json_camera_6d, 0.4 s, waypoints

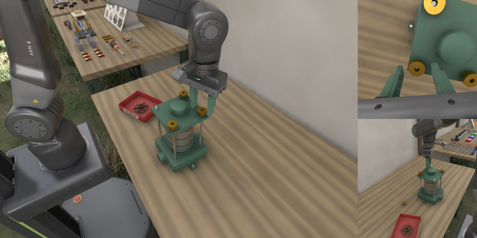R 66 -35 574, 4 72 70, -77 -43 48, 46. Camera 604, -4 -72 -70
{"arm": {"position": [0.066, -0.035, 0.574], "rotation": [-0.643, 0.552, -0.532, -0.765, -0.428, 0.481], "gripper": 0.046}}

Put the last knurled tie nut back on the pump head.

{"arm": {"position": [0.050, -0.096, 0.591], "rotation": [-0.168, 0.691, -0.703, -0.985, -0.091, 0.146], "gripper": 0.046}}
